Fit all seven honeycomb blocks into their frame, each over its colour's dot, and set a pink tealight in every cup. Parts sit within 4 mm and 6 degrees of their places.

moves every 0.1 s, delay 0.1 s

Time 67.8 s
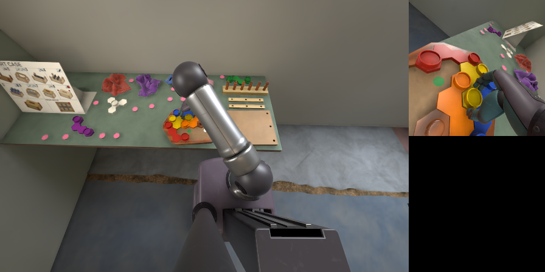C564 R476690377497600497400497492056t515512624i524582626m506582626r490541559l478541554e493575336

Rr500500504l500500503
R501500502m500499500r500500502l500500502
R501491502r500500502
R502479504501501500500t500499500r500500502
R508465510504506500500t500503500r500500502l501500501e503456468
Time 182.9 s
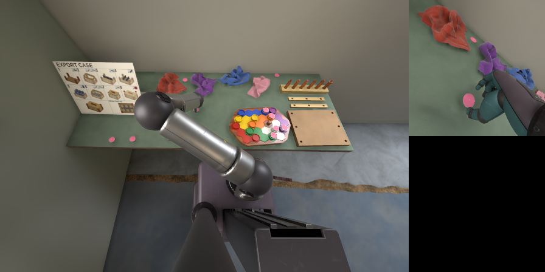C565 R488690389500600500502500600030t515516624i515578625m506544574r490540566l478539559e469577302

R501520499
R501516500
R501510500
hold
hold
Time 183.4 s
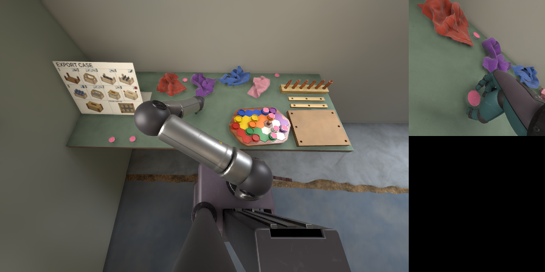C565 R488696389500600500502500600030t515516624i515578625m506544574r490540566l478539559e465585302

hold
Rt500505500i500495500
hold
Ri500495500
Rt500504500i500495500
Rt500504500i500495500
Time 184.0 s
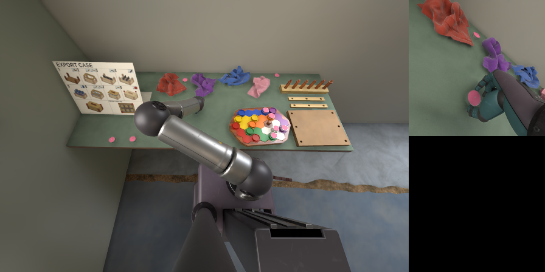C565 R488696389500600501502499600023t515520624i515573625m506544574r490540566l478539559e465585302

Ri500495500
Rt500502500i500498500
Rt500505499i500495499m500500497r500500498l501500498
Rr500500497
Rt500507499i501493499m500500497l501500497
Rm500500497r500500497
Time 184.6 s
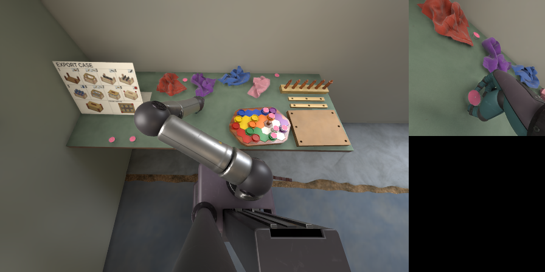C565 R488696389500600501502499600020t515522624i515570626m506544571r490540564l479539557e465585302

Rm500500497r500500497l500500498
Rm500500497l500501498
hold
Rm500501498r499501498l500501498
hold
R501499498
hold
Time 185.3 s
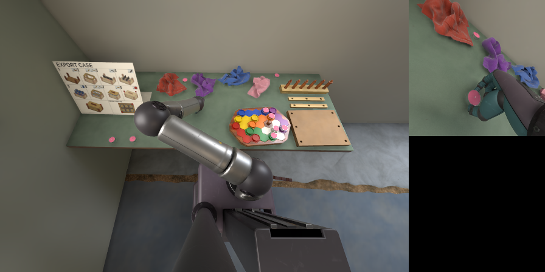C565 R488696389500600501502499600020t515522625i515570626m506545567r490541559l478541553e465585302

hold
hold
hold
R501487499
R502473499
R507454497500502500500
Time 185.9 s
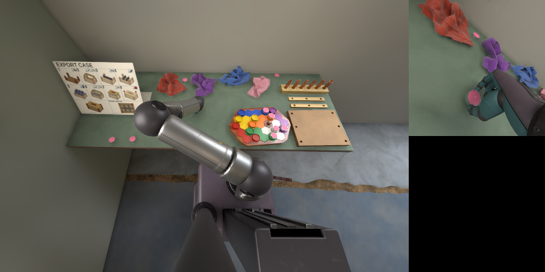C565 R488693389500600501502499600020t515522625i515570626m506545567r490541559l478541553e467581301

R515444494499503500500
R529444489500505500500
R543451485500505500500e540445492
R554465480500505500500
R560475478499505500500
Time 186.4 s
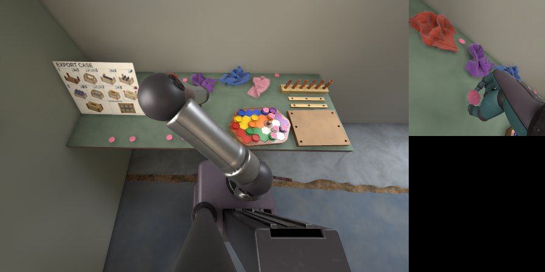C565 R500671385500600501508499600020t515522625i515570626m506545567r490541559l478541553e482557299

R564486476499505500500
R566492476500506500500
R567496476500506500500
R567498476500506500500
R566499476500505500500
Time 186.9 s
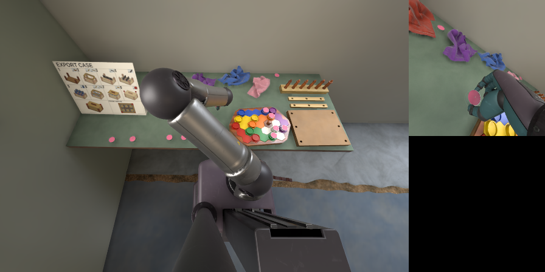C565 R531668374500600500517500598020t515522625i515570626m506545567r490541559l478541553e482557300

R567500475500505499500
R567500476500505499500t502506499r500501499
R567501476500506499500
R566503476500506500500
R565507476500506500500
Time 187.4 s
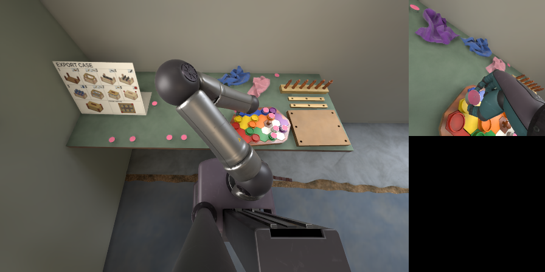C565 R556668365500600500524500597020t516522625i515570626m506545567r490541559l478541553e488562314

R564515476500505500500
R559523478500505500500
R543530484
R525532490500503500500
R510524495
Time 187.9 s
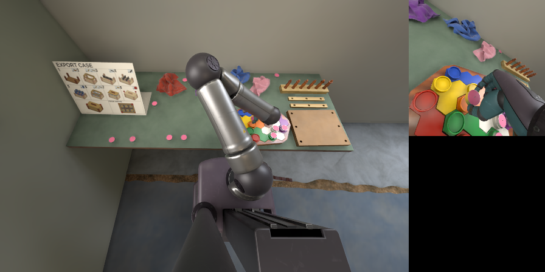C565 R577678357500600500530500595020t516522625i515570626m506545567r490541559l478541553e502574335

Rt499506499
hold
hold
hold
hold
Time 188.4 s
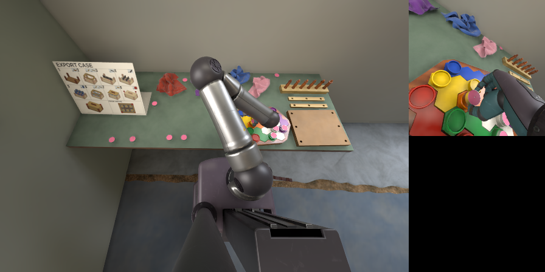C565 R578681356500600500531500595020t515522625i515570626m506545567r490541559l478541553e503578337

hold
R501499500
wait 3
R500505499
R500509498
R501512498
R501511498
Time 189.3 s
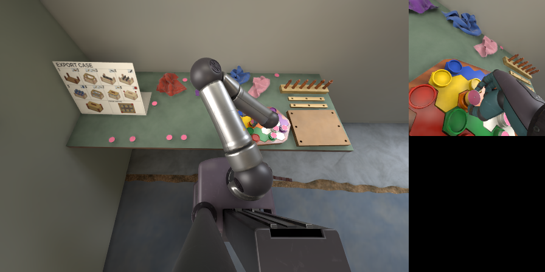C565 R578683356500600500531500595020t515522625i515570626m506545567r490541559l478541553e503580338

R501509499
Rt501505499i500495499
Rt500502500i500498500
Rt500499500i500501500
Rt500497500i500503500
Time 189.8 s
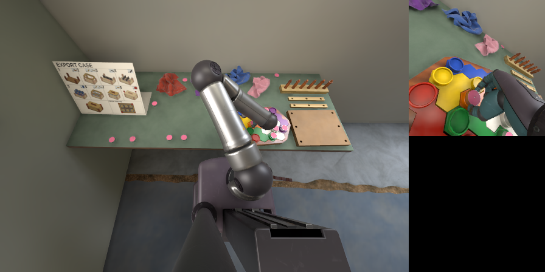C565 R578686356500600500531500595021t515522625i515571626m506545567r490541559l478541553e503582339

Rt500495500i500505500
Rt500492500i500508500m500499503r500500502l500499502
Rt500493500i500508500m500499505l501498503
Ri500508499m500500505r500497504l501498503
Rt500493500i500508499m500500504r500498504l501499503
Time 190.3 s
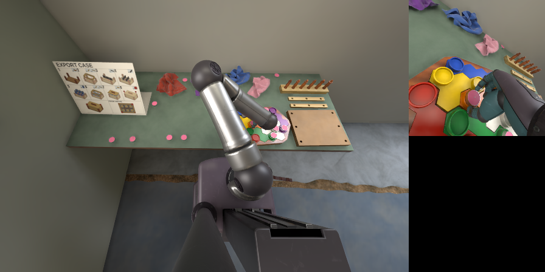C565 R578686356500600500531500595026t515518624i516575625m506544571r490540562l479538556e503582339

Ri499508500m500500503
Rt499492500i499508500r500500502
Rt499492500l500500501
R501501499t499491500i499509500r500501502l500500501
Ri499509501
Rt500490500l500501501
Ri499510501
R501499499t500490501
